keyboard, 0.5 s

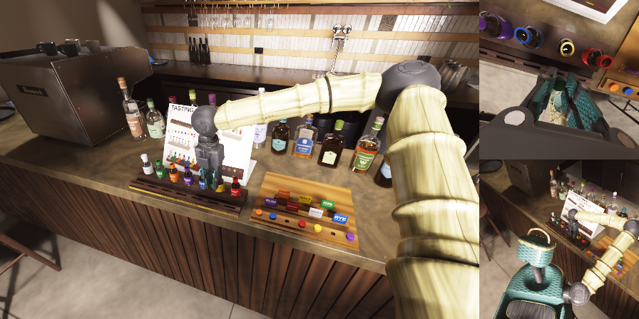R -94 490 541, 1 100 -1, 95 -1 -32, 20. Base. Head -16 36. Camera 616, 0 59 81, 100 0 0

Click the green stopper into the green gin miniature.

> a104 r18 w56 x9
